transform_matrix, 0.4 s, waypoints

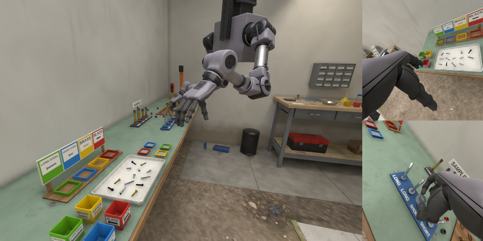R 293 -304 104, 0 0 -100, 98 -19 0, 12, tips 15 27 108, 22 65 110, 5 45 64, -12 42 58, -28 39 52. L 593 425 283, 0 0 -100, -100 0 0, 96, tips 15 12 123, 26 -105 124, 5 -106 125, -16 -106 122, -40 -102 103. Base. Camera 907 911 464, -46 -83 -31, -88 48 2
right matrix: 0.189 0.982 -0.002 0.293 0.982 -0.189 -0.004 -0.304 -0.004 -0.001 -1.000 0.104; gripper: 0.012; thumb: 0.015 0.027 0.108; index: 0.022 0.065 0.110; middle: 0.005 0.045 0.064; ring: -0.012 0.042 0.058; little: -0.028 0.039 0.052
left matrix: 0.000 -1.000 0.000 0.593 -1.000 0.000 0.001 0.425 -0.001 0.000 -1.000 0.283; gripper: 0.096; thumb: 0.015 0.012 0.123; index: 0.026 -0.105 0.124; middle: 0.005 -0.106 0.125; ring: -0.016 -0.106 0.122; little: -0.040 -0.102 0.103
base: 0.000 0.000 0.000

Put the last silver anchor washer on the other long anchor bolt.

right matrix: -0.324 0.946 0.002 0.369 0.946 0.324 -0.002 -0.265 -0.002 0.001 -1.000 0.137; gripper: 0.000; thumb: 0.016 0.030 0.107; index: 0.023 0.062 0.108; ring: -0.011 0.041 0.058; little: -0.027 0.040 0.052
